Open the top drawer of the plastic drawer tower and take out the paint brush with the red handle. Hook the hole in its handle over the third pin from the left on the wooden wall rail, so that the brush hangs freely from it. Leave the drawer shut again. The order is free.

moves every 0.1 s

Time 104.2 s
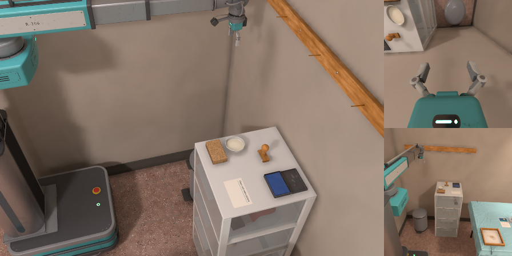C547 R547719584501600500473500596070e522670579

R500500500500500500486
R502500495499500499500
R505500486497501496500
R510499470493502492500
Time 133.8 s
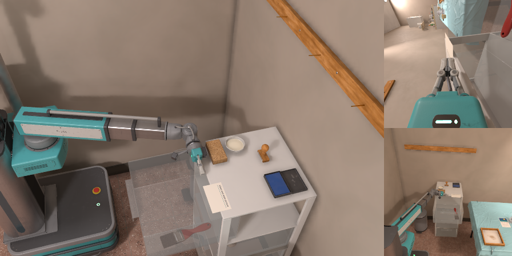C547 R514803477526518405495598518000e476794525

R500499500
hold
R500500500500500500540
R500500498500500500540
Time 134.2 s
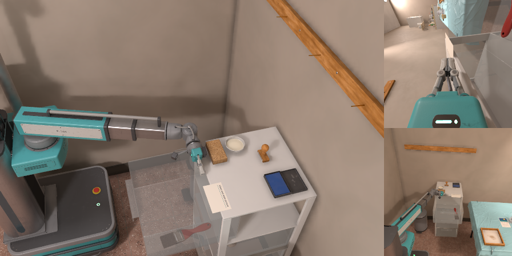C547 R514803477526518405495598518000e476794525

R501500497500500500540
R501499494500500500540
R502499492500500500540
R502500491500500500540
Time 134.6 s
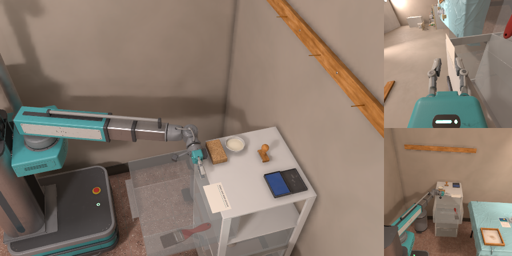C547 R515803474526518405495598517031e477794523

R503500491500500500540
R503500490500500500535
R503500490
R502499490
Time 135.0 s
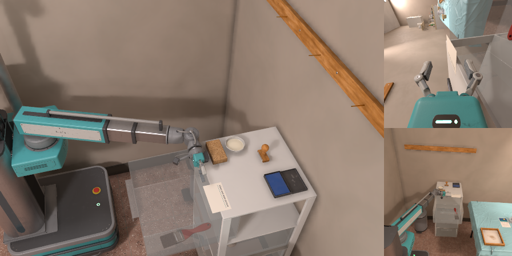C547 R516803470526518405495598518061e478794519

R502499490
R502500490
R503500490
R503500490
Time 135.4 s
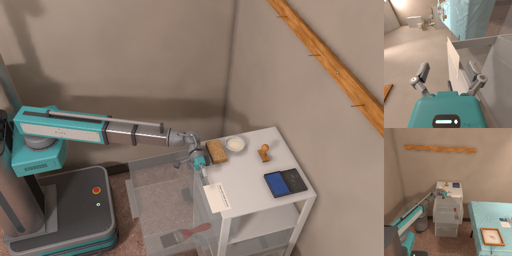C547 R517803465526518405495598517070e479794515

R502500491
R501499493
R501499496
R501500498
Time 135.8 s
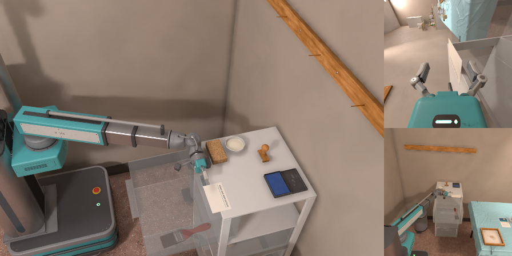C547 R518803462526518405495598517070e480794512

hold
hold
hold
R500499500500500500460
R500499500500500500460
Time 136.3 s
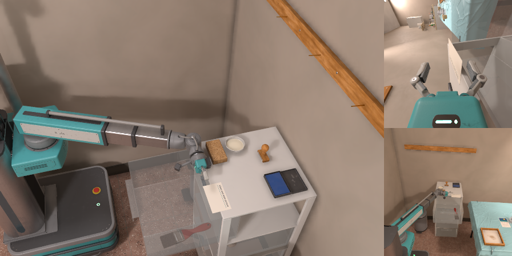C547 R518803462526518405495598517068e480794512

R500500500500500500460
R500500500500500500460
R500500500500500500460
R500500500500500500460
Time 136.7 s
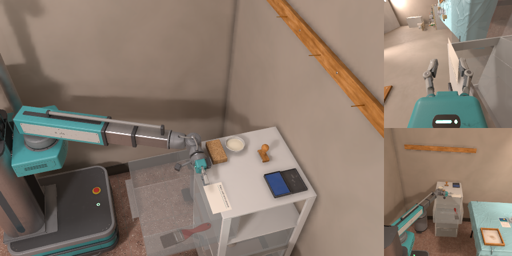C547 R518803462526518405495598517035e480794512

R500500500500500500460
hold
hold
hold
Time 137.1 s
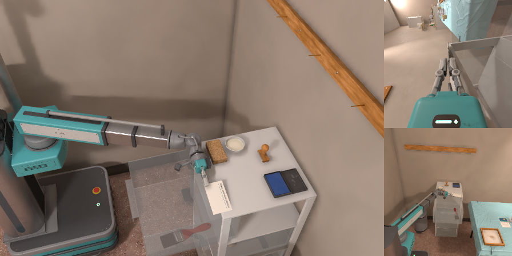C547 R518803462526518405495598517000e480794512

hold
hold
hold
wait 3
R500498500
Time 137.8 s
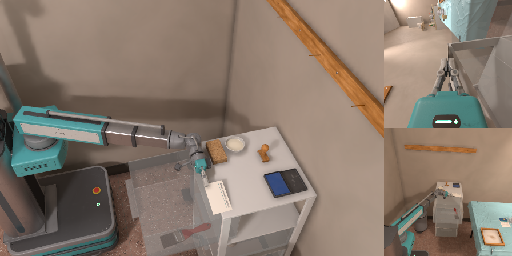C547 R518803462526518405495598517000e480794512

R500491500e500491500
R499483500e500483500
R499479500e500479500
R500480500e501480500
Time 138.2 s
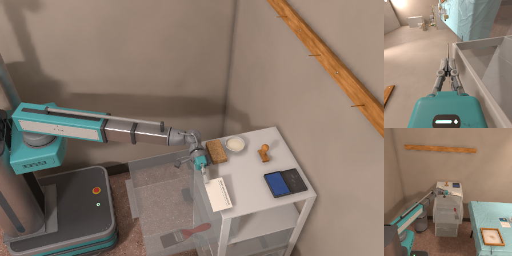C547 R518797462526518405495598517000e480788512

R500485500e501485500
R500493500e501493500
hold
hold
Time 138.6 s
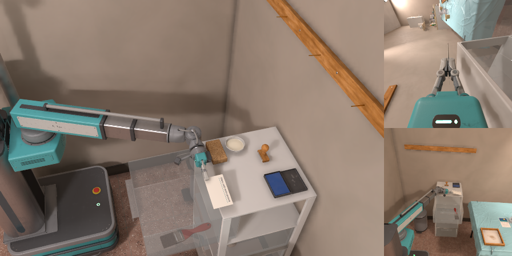C547 R518793462526518405495598517000e480784512

hold
R499500500
R494500499
R487500499
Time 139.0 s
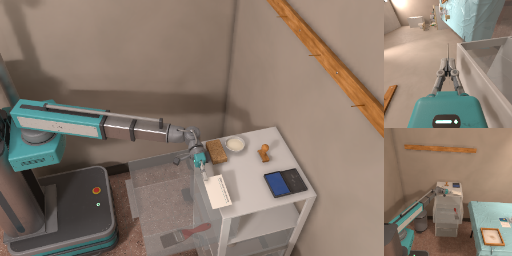C547 R516793462526518405495598517000e479784512

R477502498502500501500
R468506498504500501500
R463511501507500502500
R462517504510501503500
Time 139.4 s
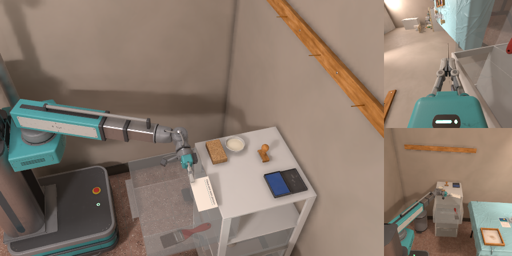C547 R502797462526526407493597525000e467784512

R466524507515501504500
R471529510518500505500
R474531511520500506500
R476531509521500506500
